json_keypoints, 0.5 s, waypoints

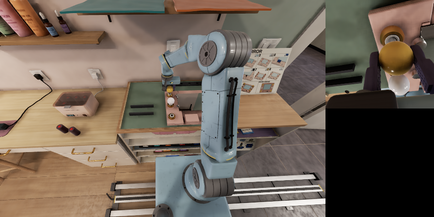R 556 132 92, 0 0 -100, 0 -100 0, 41. Base. Camera 15 181 577, 62 -3 -79, -4 -100 0
{"arm": {"points": [555.7, 132.0, 212.4, 556.1, 162.6, 92.5, 556.1, 101.7, 92.4]}, "base": [0.0, 0.0, 0.000]}

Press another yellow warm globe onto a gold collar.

{"arm": {"points": [555.6, 131.7, 198.6, 556.0, 157.7, 78.7, 556.0, 106.2, 78.6]}, "base": [-0.1, -0.4, 0.000]}
